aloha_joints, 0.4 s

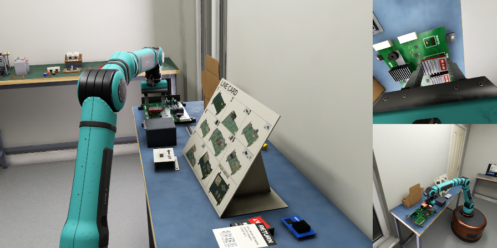R joints -84 25 70 0 85 -18, 153 845 925, 0 -1 -100, -98 -21 0, 57. Base. Camera 399 -696 1422, -7 94 -35, 100 6 -2
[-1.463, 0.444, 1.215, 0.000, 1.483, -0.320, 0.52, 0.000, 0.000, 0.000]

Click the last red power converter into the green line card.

[-1.466, 0.459, 1.215, 0.001, 1.463, -0.352, 0.43, 0.000, 0.000, 0.000]
